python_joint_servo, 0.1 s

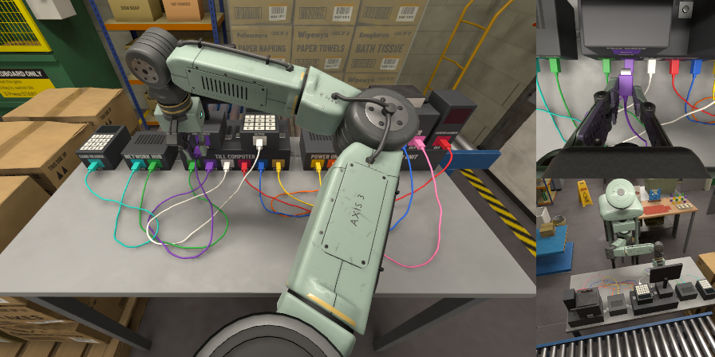R joints 33 108 -75 106 97 -95 75, 705 184 134, 26 0 -96, 0 -100 0, 20. Torso joints 614. Base. Head 0 45. Camera 237 0 496, 71 0 -71, 0 -100 0
arm.servo_j([0.570, 1.889, -1.310, 1.845, 1.692, -1.655, 1.312])
arm.gripper.move(0.020)
torso.move(0.614)
base.move(0.000, 0.000, 0.000)
head.move(0.000, 0.785)

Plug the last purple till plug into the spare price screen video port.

arm.servo_j([0.564, 1.886, -1.314, 1.819, 1.686, -1.657, 1.292])
arm.gripper.move(0.000)
